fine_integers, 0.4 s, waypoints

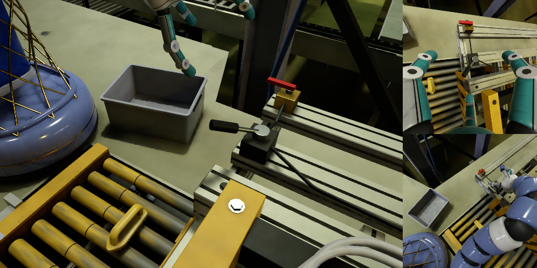R 904 -32 717, 38 46 -80, 83 -56 7, 130, tips 0 -74 147, 63 37 147, -63 36 147. Camera 1136 -443 935, -36 63 -69, 86 52 2
90448,-3213,71682,-24391,-13318,-8530,13029,0,-7356,14691,6316,3655,14709,-6313,3648,14711

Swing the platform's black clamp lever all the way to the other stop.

89062,-4706,66404,-22708,-16645,-11090,11978,0,-6847,14697,5816,3331,14713,-5811,3324,14716
